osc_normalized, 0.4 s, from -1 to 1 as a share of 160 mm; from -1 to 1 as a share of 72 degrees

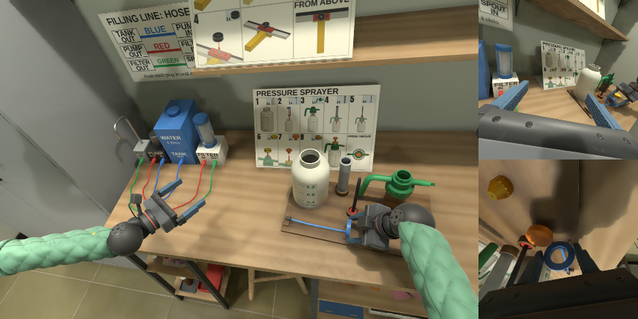R 707 -456 44, 22 53 -82, -97 1 -26, 58. L 637 8 208, 88 -47 -10, -47 -88 1, 110. Base. Camera 276 -404 842, 59 35 -73, 31 -93 -19

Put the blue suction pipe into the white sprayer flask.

[0.002, 0.002, 0.150, 0.000, 0.000, 0.000, 0.13, 0.002, 0.000, -0.001, 0.000, 0.000, 0.000, -1.00, 0.000, 0.000, 0.000]
